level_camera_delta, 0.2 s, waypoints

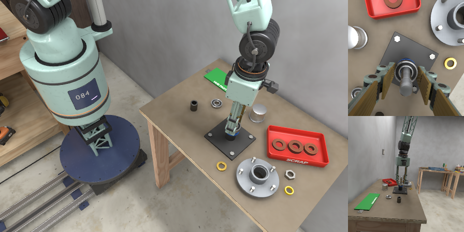R 210 708 537, 0 100 0, -50 0 -87, 50. Base. Camera 805, 0 78 63, 100 0 0

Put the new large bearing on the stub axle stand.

R500503500500460500491 B500500500
